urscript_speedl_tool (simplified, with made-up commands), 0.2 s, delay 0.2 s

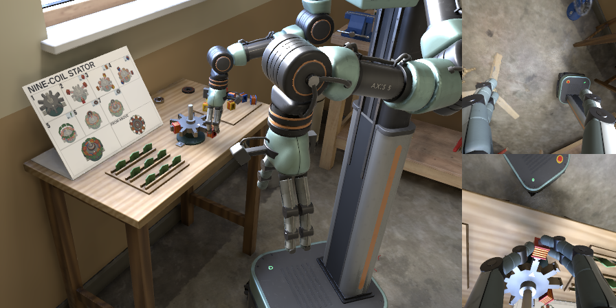R -26 763 1332, -5 100 -3, -24 -4 -97, 14, tips 0 -15 145, 12 11 144, -12 21 147. L 91 460 555, 0 100 0, -29 0 96, 126, tips 0 75 145, 12 -74 147, -12 -74 147. Base. Camera 835, 2 54 84, 100 -4 0

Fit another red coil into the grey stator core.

right: speedl(in_tool([-0.015, -0.010, 0.000, 0.03, -0.05, -0.05]), a=5)
right: rq_move(254)
right: set_thumb([0.000, 0.000, 0.000])
right: set_index([0.000, 0.000, 0.000])
right: set_middle([0.000, 0.000, 0.000])
left: speedl(in_tool([0.000, 0.000, 0.000, 0.00, 0.00, 0.00]), a=5)
left: rq_move(0)
left: set_thumb([0.000, 0.000, 0.000])
left: set_index([0.000, 0.000, 0.000])
left: set_middle([0.000, 0.000, 0.000])
set_base([0.000, 0.000, 0.00])
